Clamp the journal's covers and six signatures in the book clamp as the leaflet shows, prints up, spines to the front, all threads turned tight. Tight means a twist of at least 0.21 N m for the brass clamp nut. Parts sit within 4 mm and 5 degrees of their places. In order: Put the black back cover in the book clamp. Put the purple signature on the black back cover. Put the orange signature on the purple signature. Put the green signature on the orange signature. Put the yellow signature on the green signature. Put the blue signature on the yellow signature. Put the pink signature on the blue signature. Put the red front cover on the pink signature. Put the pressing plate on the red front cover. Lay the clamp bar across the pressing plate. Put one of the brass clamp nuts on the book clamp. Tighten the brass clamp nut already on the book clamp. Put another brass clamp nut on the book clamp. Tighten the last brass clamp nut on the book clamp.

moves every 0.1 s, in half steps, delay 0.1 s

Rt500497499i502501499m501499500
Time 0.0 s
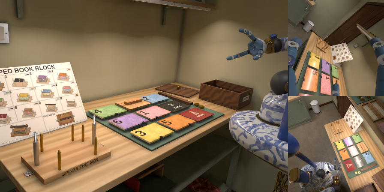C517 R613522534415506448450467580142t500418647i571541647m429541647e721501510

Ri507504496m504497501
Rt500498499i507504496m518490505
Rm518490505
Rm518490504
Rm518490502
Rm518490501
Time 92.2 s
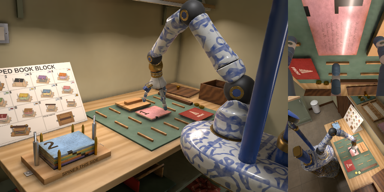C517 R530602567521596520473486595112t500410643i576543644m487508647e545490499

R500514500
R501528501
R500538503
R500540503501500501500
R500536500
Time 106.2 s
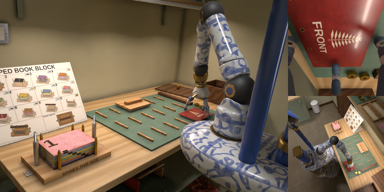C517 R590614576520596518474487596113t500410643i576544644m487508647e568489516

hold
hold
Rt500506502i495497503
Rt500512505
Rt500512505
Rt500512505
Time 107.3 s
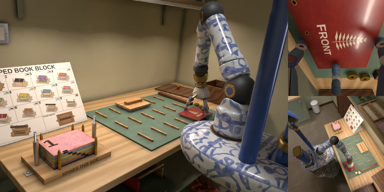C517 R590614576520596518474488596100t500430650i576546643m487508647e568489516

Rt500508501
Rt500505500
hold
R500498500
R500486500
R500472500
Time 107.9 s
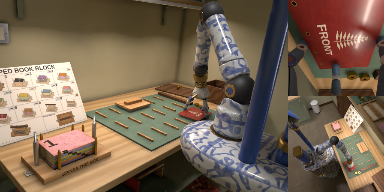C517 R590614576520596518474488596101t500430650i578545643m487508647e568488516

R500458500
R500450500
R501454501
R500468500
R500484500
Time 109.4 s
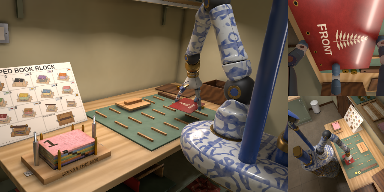C517 R570597558520596519475487596101t500430650i578544643m487508647e565476492

R419482428497502500500
R419480428497502500500e494490448
R419480428
R418482430
R418480430497502503500
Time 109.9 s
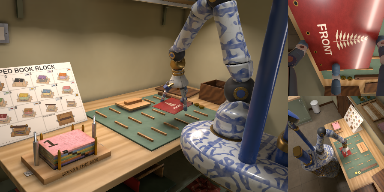C517 R548592538520596518476487596101t500430650i578544643m487508647e564473478

R418480430
R421480429
R419482428497502500500
R418482427
R419482428
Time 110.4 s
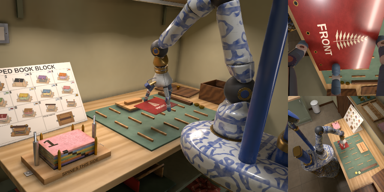C517 R526587519520597516477488597101t500430650i578544643m487508647e563473471

R418480430497502503500
R420480431
R421482429
R419482428497502500500
R421482429
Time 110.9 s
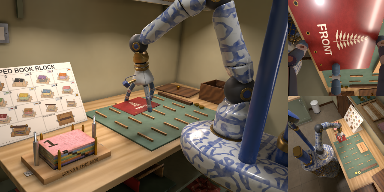C517 R504581499519597515479489597101t500430650i578544643m487508647e555476465

R420484431497502503500
R421486429
R419488428
R418492427
R417496428499502501500
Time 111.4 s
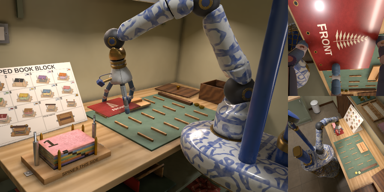C517 R482578480519597514480490597101t500430650i578544643m487508647e543483459

R419498428e446546469
R421500429497502503500e446550469
R419502428
R418508430
R422518434499502501500
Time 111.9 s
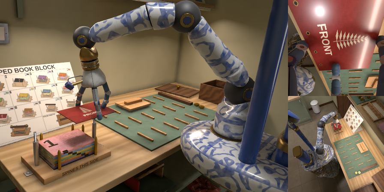C517 R460578460519597513481491598101t500430650i578544643m487508647e528498451

R441540448
R461558466
R481558485
R493546496
R499526501
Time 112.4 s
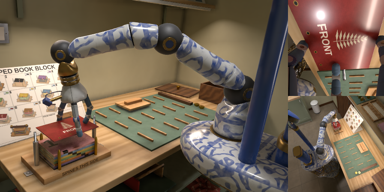C517 R451591452519598512482491598101t500430650i578544643m487508647e519513448

R500508503499500501500
hold
R500498500
hold
hold
R500510500499500501500
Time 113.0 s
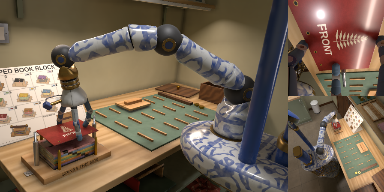C517 R451592452518598512482492598101t500430650i578544643m487508647e519513449

R500522500
R500524500
R500520500
R500518500
R500518500
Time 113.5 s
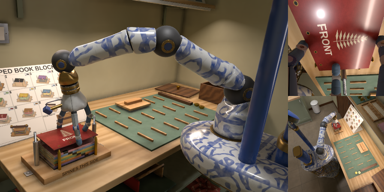C517 R451597452518598511482492598101t500430650i578544643m487508647e518514448

R500518500
R500518500
R501512499
hold
hold
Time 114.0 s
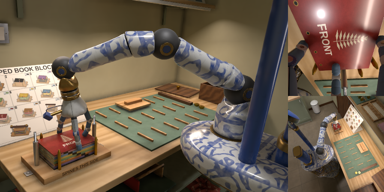C517 R451601452518598511482492598101t500430650i578545643m487508647e517515448

Rt500505501
Rt500502501i504502497
Ri507504495
Rt500504502i507504495
Rt500504502m499499501
Ri499500501
Rt500500501i497499502m499498501
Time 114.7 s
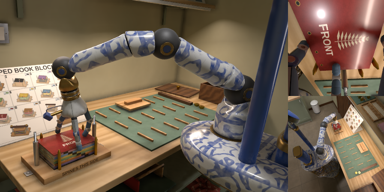C517 R451601452517598511482492598105t500432651i585548639m487508647e517515448

Rt500495499
hold
Rt500489496i499499501m500501499
R500502500t500492498m500502499
Rm499503499
Rt500497499m500503499
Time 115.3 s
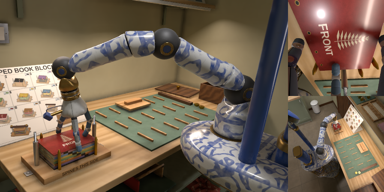C517 R451601452518598511482492598111t500420649i582547641m486508646e517516448

Rt500497499m500503500
R500496500m500500501
R500482500t500497498m500498501
R500464500t500497498
R501444501t500497498i500501499
R500430503
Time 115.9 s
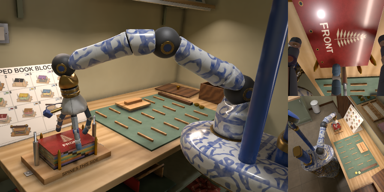C517 R451596452517598511482492598114t500415646i582547641m486508647e519513448

R500426500t500498499
R500432500
R500446500
R500464500
R501482501
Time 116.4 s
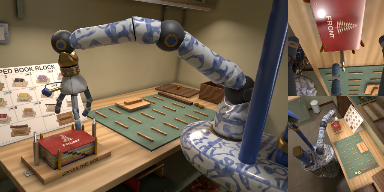C517 R451579452517598511482492598115t500413645i582548640m486508647e521509450

hold
hold
hold
R507500522500500503500t500508502i487492507m486508501
R515500549499498507500t500513502i482489507m482510500
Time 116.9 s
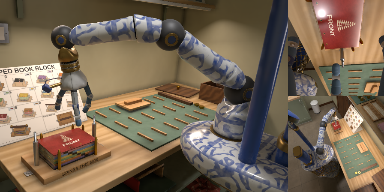C517 R451578453517598511482492598114t500415645i580546641m485509647e521507450

R524498571501494517500t500516501i480488505
R530496582501492525500t500516500i486492502
R530492582503490532500t500516500i489494500
R529492581504488537500t500514500i490494500
R530492577507488537500t500513500i490494500
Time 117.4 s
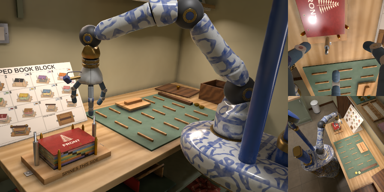C517 R457577475492599513478486596091t500440647i556532647m469518647e538487457

R528490575510488534500t500511500i490494500
R528490575513488533500t500510500i490494500
R527490574515490533500t500508500i490494500
R527490574518492533500t500510500i490494500
R527490574521490530500t500511500i490494500
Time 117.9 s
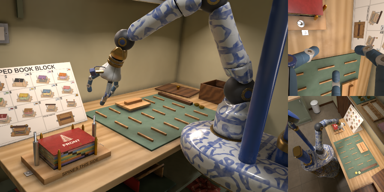C517 R464575495460589522476467591069t500455647i541524647m469518647e555476463

R527490580524490527500t500505500i490494500
R529492587525492523500t500505500i496498500
R531494596527492515500i496498500
R531498602526492505500t500505499i497498499m505497499
R529504604522492493500t500501500i498499500m501500500
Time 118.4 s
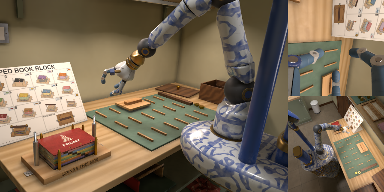C517 R471573520444574536475443578056t500464647i532519647m469518647e561474467

R529508604518492484500m499500500
R526512598510492474500t500499500m498501500
R525516591503492470500
R523520587496492469500e492518580
R524524585490492466500e485526578
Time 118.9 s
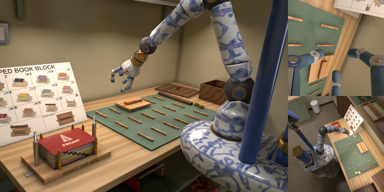C517 R479577545459583537456446572056t500464647i532518647m469518646e559477485

R522526583487490467500
R522528583485490467500
R523532584482490470500
R523534584481488471500
R523536584479488472500
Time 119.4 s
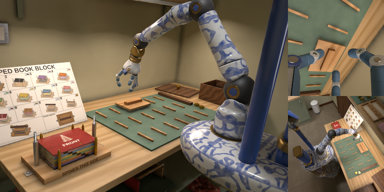C517 R486585567483596520436474572056t500464647i532518647m469518646e552489507

R522536586478488474500
R522540586477490478500
R523542584480492484500
R518542563488496489500
R508540532497498494500
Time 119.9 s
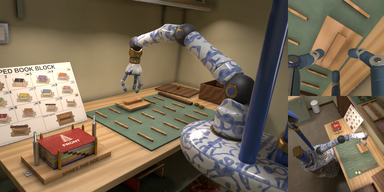C517 R492597587500600500427500569056t500464647i532518647m469518646e545517528

R502524510
hold
R500500500
hold
R500500500
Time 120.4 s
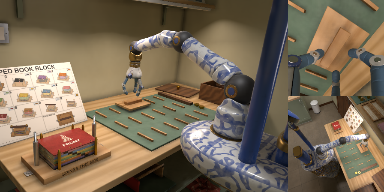C517 R492600588500600500427500568056t500464647i532518647m469518646e544520528

R500510500
R500526500499500501500
R500536500
R500540500
R500538497
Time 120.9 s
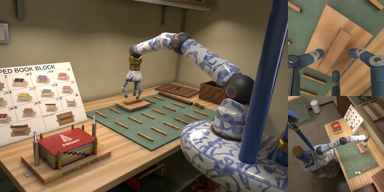C517 R492607588500600499427500568056t500464647i532518647m469518646e544523530

R500530497
R500518500
hold
hold
hold
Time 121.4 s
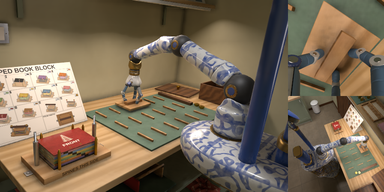C517 R492611588500600500427500568056t500464647i532518647m469518646e543524530

hold
Rt500502500i498499500m501500500
Rt500505500i496497500m504498500
Rt500505500i496497500
Rt500505500i496497500m504498500
Rt500505500i495498500m504498500
Rt500505500i495498500m504498500
Rt500500499i495498500m504498500
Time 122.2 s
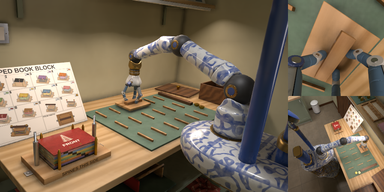C517 R492611588500600500427500568043t500471647i526515647m474515646e544524530

Rt500499500i495497500m499500500
Ri495496500m499500500
Ri495496500
Rt500503499i497497498m503498499
Rt500509497i492494496m510494497
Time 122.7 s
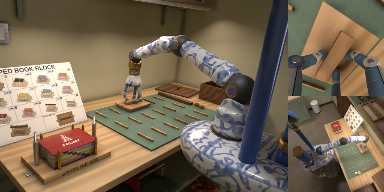C517 R492611588500600500427500568040t500469647i521513648m475515647e543524530

Rt500514495i487491493m516491494
Rt500515495i487490493m514491494
Rt500516494m510491495
R500488500t500516494i493489495m505491497
R500474500t500515495m503491498
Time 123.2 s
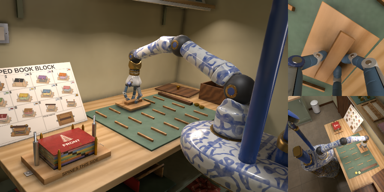C517 R492611588500600499427500568028t500471646i514512644m485512644e544524530

R500458500i495488496m503490498
R500448500
R500450500i496488496m503490496
R501464499
R501478499t500516494i497488496m502490497
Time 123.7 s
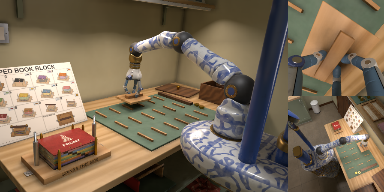C517 R492600588500600500427500568028t500470647i513511644m485511644e545519528

hold
Ri498488497m501490498
hold
R499498499i499487497m501490498
R492494482
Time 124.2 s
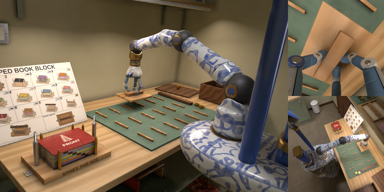C517 R492599588500600500427500568028t500470647i514510645m484510644e545519528

R486488459t500517493m500490497
R475480433t500516494i490492494m509494495
R468474413
R464472401
R462472400499500499500t500516494m505493496
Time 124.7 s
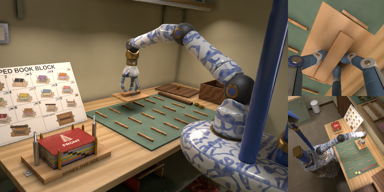C517 R486595573500600500427500568025t500470647i511511644m488511643e543506518

R462472400i495490495m503492497
R462472400
R464472398499500499500
R462472400
R462474400i496489496m502492497
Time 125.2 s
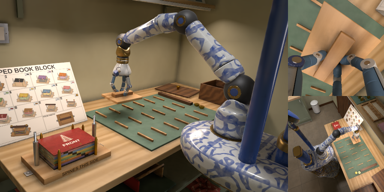C517 R476588546501600500427501569024t500470647i510511643m488511643e541497505

R462472400499500499500
R464472401
R464474401
R462474400i497488496m502491498
R462474400499500499500
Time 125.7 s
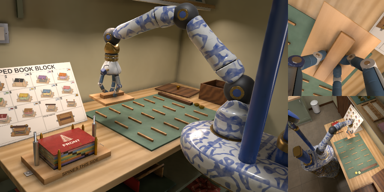C517 R466581519501600500427501569025t500470647i510511643m488510643e538492492

R462480400
R462484400
R462486400
R461488401i498488496m501491497
R461490398499500499500
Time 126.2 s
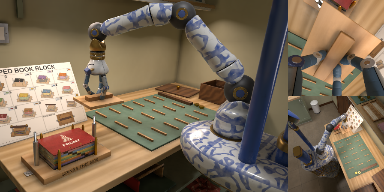C517 R455576492502600499427502569025t500470647i511511643m488510643e532494481

R462492397
R462494397
R462496400t500517494i499488497m500491498
R461500398
R462508402499500499500
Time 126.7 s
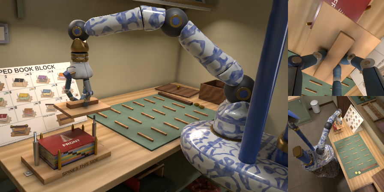C517 R445575464503600499427503569025t500470647i511510643m488510643e522503468

R470528420
R480550446
R489554471
R497548489499498501500i500487497m499491499
R500530500
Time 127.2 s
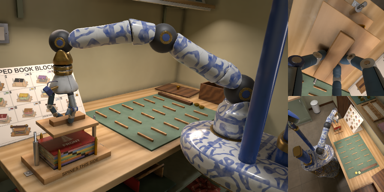C517 R439585448504600499427504568025t500470647i511510644m488510643e516513461

hold
hold
hold
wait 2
Ri500488497m498491498
hold
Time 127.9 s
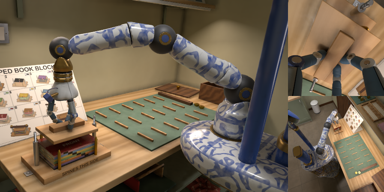C517 R439588448503600498427504568025t500469647i512510644m487510644e516513462

hold
R500512500503500497500
R500524500503502494500
R500528500
R500524500
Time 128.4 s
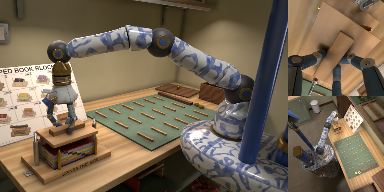C517 R439592448506600500427505569025t500469647i512510644m487510643e514517461

R500522500
R500520500
R500512500
hold
hold
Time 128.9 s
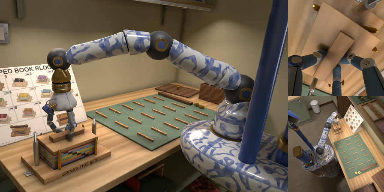C517 R439597448506600500427505569025t500469647i512510644m487510643e514519461

hold
R501500501t500509497i499496499m500497500
Rt500501500i499500500m501500500
Rt500499500i501500500m499500500
Rt500498500i502500500m498500500
Rt500498500i503500500m497500500
Rt500498500i504501500m496501500
Rt500495499i514506501m487506501
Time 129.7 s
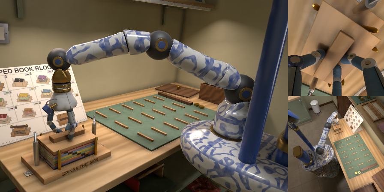C517 R439597448506600500427505569030t500466648i513511644m486511644e514518461

Rt500496499i517507502m486506502
Rt500499499i513505502m489505502
Rt500503500m494502502
Ri502500501
hold
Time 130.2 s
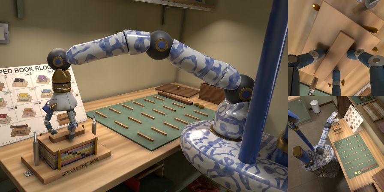C517 R439597448506600500427505569052t500464647i529517646m472517646e514518461

Rt500501500
hold
hold
R500474500t500498500i502501500m498501500
R503446503
R512424517500496500500
